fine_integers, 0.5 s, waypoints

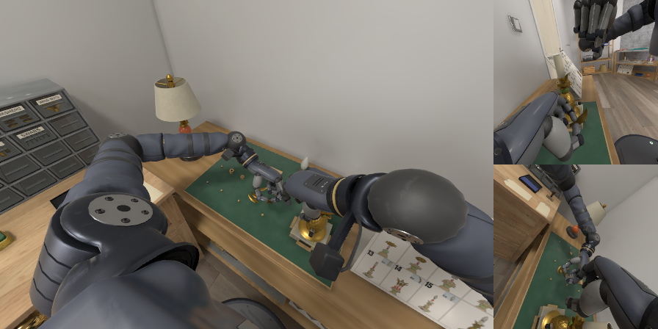R 339 94 272, 19 4 -98, 21 97 8, 16, tips 15 25 125, 15 68 126, 6 44 74, -10 40 66, -21 39 59. L 391 182 142, -39 -44 -81, -41 87 -27, 0, tips 18 -36 106, 19 -56 107, 7 -44 68, -10 -42 60, -22 -41 54. Base. Camera 113 51 613, 55 44 -71, 63 -78 0
33899,9443,27178,3275,29391,924,1568,1492,2526,12470,1484,6823,12589,604,4365,7409,-978,4023,6585,-2093,3926,5937,39138,18159,14244,4622,-25635,5200,0,1817,-3622,10573,1865,-5589,10733,651,-4422,6757,-979,-4161,6008,-2174,-4052,5446,0,0,0

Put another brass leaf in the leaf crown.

34311,10000,27309,3428,29221,763,1523,1508,2535,12471,1548,6838,12602,596,4379,7414,-985,4042,6656,-2148,3920,5902,40167,17353,17488,7885,-23145,8319,0,1837,-3723,10542,1896,-5462,10665,646,-4440,6722,-984,-4166,6013,-2095,-4033,5394,-1,-1,1
